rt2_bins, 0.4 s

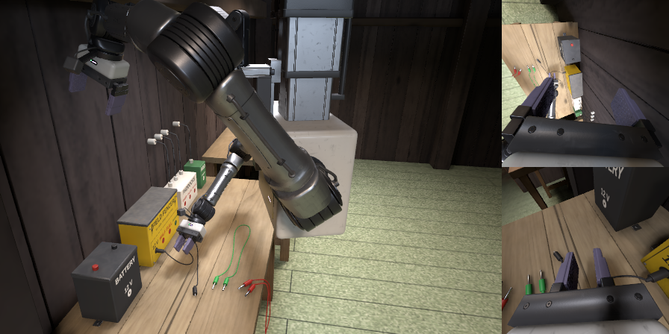R 356 -249 116, 48 74 -48, 84 -54 1, 28. L 486 31 735, 38 -18 -91, 79 -45 42, 94. Base. Camera 243 834 887, -12 -91 -39, -99 13 0

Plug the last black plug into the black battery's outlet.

0 109 146 121 127 130 220 180 128 128 128 128 128 128 0 128 128 128
